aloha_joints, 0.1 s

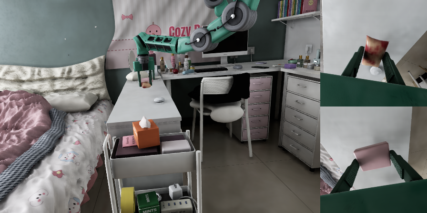R joints 16 -28 65 64 135 128 28, 410 -359 814, 0 0 -100, -100 0 0, 83. L joints -44 19 32 47 41 -121 5, 419 -164 806, 0 0 -100, -98 -17 0, 50. Torso joints 281. Base. Camera 414 1082 1033, -5 -96 -28, -99 7 -7
[-0.760, 0.323, 0.555, 0.825, 0.719, -2.106, 0.084, 0.48, 0.287, -0.490, 1.143, 1.125, 2.348, 2.228, 0.495, 0.80, 0.281, 0.000, 0.000, 0.000]

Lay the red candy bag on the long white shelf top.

[-0.759, 0.316, 0.559, 0.830, 0.721, -2.109, 0.085, 0.45, 0.284, -0.494, 1.143, 1.129, 2.348, 2.228, 0.498, 0.74, 0.281, 0.003, -0.014, 0.001]
